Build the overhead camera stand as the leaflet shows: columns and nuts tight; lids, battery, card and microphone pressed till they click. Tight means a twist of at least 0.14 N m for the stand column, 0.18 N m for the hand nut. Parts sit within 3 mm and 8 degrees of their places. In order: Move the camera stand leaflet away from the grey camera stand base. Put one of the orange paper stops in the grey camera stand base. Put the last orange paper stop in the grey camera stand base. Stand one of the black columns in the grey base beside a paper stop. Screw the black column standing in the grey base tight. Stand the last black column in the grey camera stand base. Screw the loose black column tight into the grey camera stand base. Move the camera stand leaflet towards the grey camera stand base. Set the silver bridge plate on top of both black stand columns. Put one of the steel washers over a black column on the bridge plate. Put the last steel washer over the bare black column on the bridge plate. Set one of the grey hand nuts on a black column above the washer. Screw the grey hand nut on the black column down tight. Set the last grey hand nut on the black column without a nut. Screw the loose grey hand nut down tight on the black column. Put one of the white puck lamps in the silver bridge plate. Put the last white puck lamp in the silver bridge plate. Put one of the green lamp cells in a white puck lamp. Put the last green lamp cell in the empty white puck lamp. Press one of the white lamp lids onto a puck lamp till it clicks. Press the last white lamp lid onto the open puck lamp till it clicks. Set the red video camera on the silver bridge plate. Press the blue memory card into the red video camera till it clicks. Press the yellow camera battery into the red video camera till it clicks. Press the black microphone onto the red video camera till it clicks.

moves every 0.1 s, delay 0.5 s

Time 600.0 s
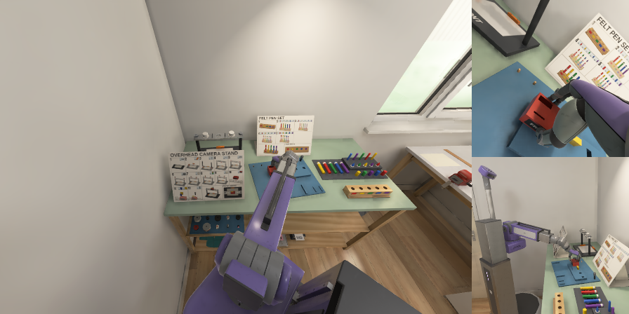C544 R563697429500600500484500599052t516515622i523583624m506581623r492531576l482532568e560642380 E451544

R499489500r500499496
R498479500t500525493i500493500r500499496l500501498
R491468502
R482461504r500500496l500501499
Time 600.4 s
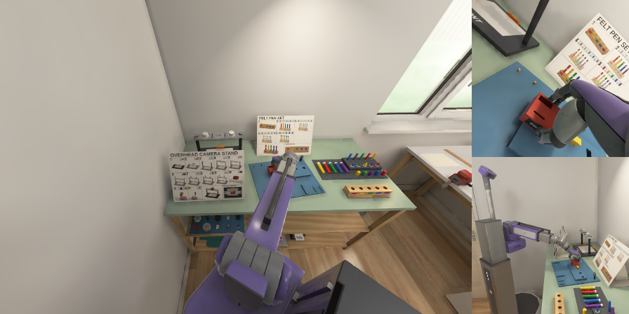C544 R564697429500600500484500599051t516515622i523582624m506580623r492529572l483530563e561642380 E451544

R470459507500501500500
R460462510
R453467512500501500500
R451471512
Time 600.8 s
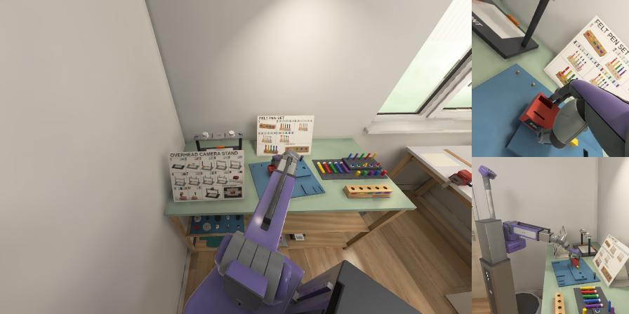C544 R563693429500600500484500599051t516515622i523582624m506580623r492528568l484530559e560639380 E451544

R450473512500501501500
R450475512
R449476513
R449476514501501500500t499524494r500501498l501500500
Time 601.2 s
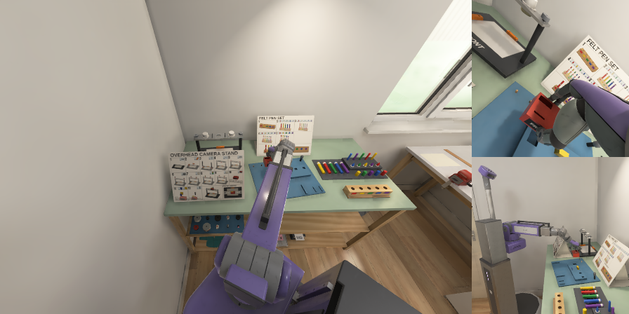C544 R552677432500600500485500599051t516516622i523582623m506580623r492528565l483531557e551626382 E451544

R449475515
R450476515500501501500
R451476516
R451476517500501500500
